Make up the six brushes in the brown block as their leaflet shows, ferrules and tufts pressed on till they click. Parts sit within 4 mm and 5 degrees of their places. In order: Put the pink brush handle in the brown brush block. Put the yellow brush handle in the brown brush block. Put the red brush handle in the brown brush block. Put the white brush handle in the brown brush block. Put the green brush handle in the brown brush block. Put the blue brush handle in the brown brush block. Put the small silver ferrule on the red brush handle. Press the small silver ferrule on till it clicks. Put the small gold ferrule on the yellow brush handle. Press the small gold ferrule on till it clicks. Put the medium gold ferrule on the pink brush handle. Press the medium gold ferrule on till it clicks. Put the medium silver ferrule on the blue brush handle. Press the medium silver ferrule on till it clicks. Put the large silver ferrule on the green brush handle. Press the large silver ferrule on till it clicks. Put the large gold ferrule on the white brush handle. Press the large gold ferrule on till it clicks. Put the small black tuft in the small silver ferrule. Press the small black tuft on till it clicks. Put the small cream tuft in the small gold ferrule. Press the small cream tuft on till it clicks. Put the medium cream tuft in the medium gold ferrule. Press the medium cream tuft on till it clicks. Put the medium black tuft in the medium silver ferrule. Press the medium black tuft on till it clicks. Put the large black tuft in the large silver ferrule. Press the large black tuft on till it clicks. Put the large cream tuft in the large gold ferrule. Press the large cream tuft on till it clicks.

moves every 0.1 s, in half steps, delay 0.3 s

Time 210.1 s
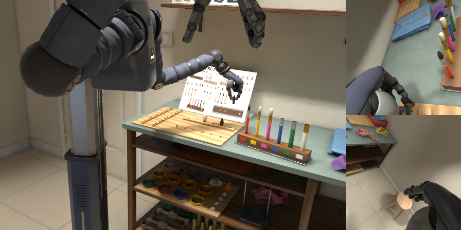C519 R523514400500600500600500491096t515488623i521606624m504606625r487607622l472604602e452528386 L584610643501600500400501499003t515466624i516440626m507455567r490459559l479460554e487588628

L570472428500508498500
L567474424500506498500
L565476420500506498500
L563480418500506498500
L559486414500506498500
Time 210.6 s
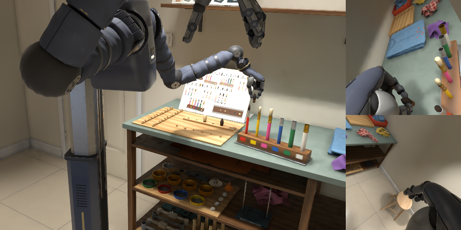C519 R523514400500600500600500491096t515488623i521606624m504606625r487607622l472604602e452528386 L604602625502600500400502506003t516466625i516440626m507455567r490459559l479460554e506585624

L553494412500506500500
L543510418500506500500
L534524431
L518536453498502498500
L507538476
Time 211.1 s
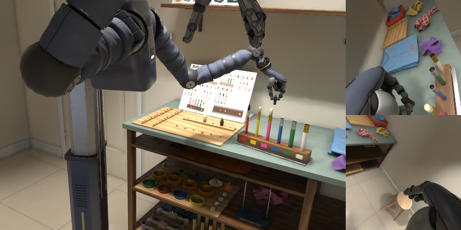C519 R523514400500600500600500491096t515488623i521606624m504606625r487607622l472604602e452528386 L621598602502600500401502512003t516466625i516440626m507455567r490459559l479460554e524582612

L500528492
hold
hold
hold
L500508500500500502500
